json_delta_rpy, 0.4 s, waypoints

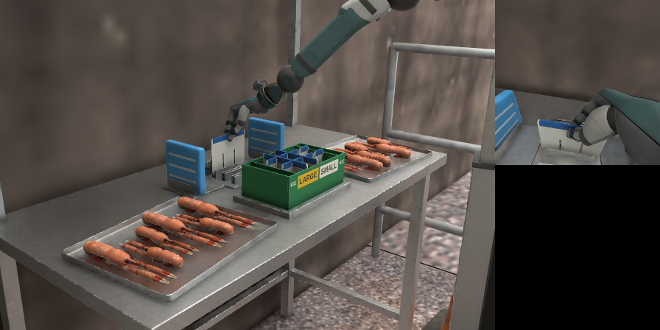R 182 -769 117, 47 -27 -84, -49 -87 0, 0, tips 15 38 125, 16 52 126, 6 43 69. Base. Camera 1488 -99 522, -86 -40 -32, -43 91 0

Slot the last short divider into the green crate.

{"arm": {"position": {"x": -0.5, "y": 0.3, "z": 70.1}, "rotation": {"roll": 0.1, "pitch": -0.1, "yaw": 0.1}, "grip": 0.01, "thumb": {"thumb_x": 0.8, "thumb_y": 5.4, "thumb_z": -1.7}, "index": {"index_x": 1.0, "index_y": -6.0, "index_z": -1.8}, "middle": {"middle_x": 0.0, "middle_y": 0.0, "middle_z": -1.0}}}
